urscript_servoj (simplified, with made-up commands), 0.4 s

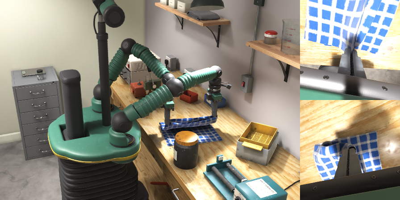R joints 6 57 42 46 -36 83 32, 653 -106 1029, 7 -1 -100, -16 -99 0, 2. L joints 7 28 58 108 -28 59 54, 374 -54 1002, -1 0 -100, -16 -99 0, 3. Torso joints 635. Base. Camera -355 -1655 1964, 33 84 -42, 93 -36 0
right: servoj([0.1097, 0.9946, 0.7390, 0.7955, -0.6363, 1.4465, 0.5610])
right: rq_move(251)
left: servoj([0.1219, 0.4967, 1.0051, 1.8907, -0.4876, 1.0298, 0.9342])
left: rq_move(248)
set_torso([0.635])
set_base([0.000, 0.000, 0.0000])

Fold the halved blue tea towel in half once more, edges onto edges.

right: servoj([0.1902, 1.0431, 0.7198, 0.8669, -0.6190, 1.3893, 0.5090])
right: rq_move(253)
left: servoj([-0.0515, 0.6111, 0.8975, 1.8822, -0.5903, 0.9365, 1.0688])
left: rq_move(249)
set_base([0.000, 0.000, -0.0002])
